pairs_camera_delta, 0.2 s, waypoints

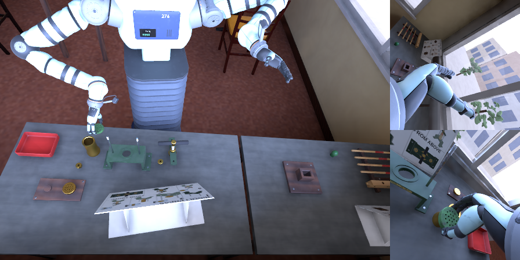R -462 -12 1069, -13 54 83, -30 78 -56, 47, tips 13 10 105, 20 70 106, 5 69 105. L 274 -193 743, -9 72 -69, -87 -40 -30, 81, tips 13 10 103, 18 -89 104, 3 -89 105. Base. Camera 1094, 13 -54 -83

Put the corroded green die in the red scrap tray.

R: position x=-62 y=+4 z=-11 rotation rx=-0.9 ry=+4.0 rz=+6.2 grip=-15 thumb thumb_x=+1 thumb_y=+17 thumb_z=-2 index index_x=-1 index_y=-6 index_z=+0 middle middle_x=+0 middle_y=-10 middle_z=-2 | L: position x=+0 y=+0 z=+0 rotation rx=-0.1 ry=+0.0 rz=-0.1 | base forward=+1 left=+0 turn_left=+0.0
